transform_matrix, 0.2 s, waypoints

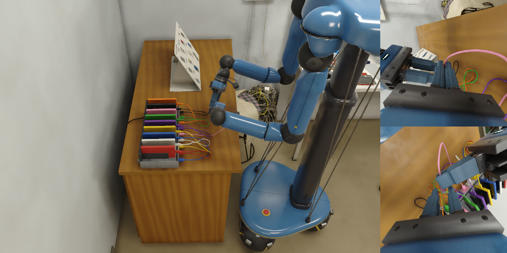R 443 -51 887, 21 47 -85, 25 82 52, 23. L 418 -30 879, 9 -86 -50, 15 51 -85, 6. Base. Camera 322 1218 1915, 14 -72 -68, -98 -18 -1
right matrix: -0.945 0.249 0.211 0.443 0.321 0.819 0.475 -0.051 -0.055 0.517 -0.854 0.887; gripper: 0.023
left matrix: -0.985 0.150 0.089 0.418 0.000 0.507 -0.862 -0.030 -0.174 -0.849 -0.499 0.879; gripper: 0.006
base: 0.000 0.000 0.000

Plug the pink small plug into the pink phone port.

right matrix: -0.945 0.245 0.218 0.439 0.320 0.828 0.460 -0.073 -0.068 0.504 -0.861 0.911
left matrix: -0.985 0.146 0.097 0.423 -0.004 0.530 -0.848 -0.029 -0.175 -0.835 -0.521 0.880; gripper: 0.000
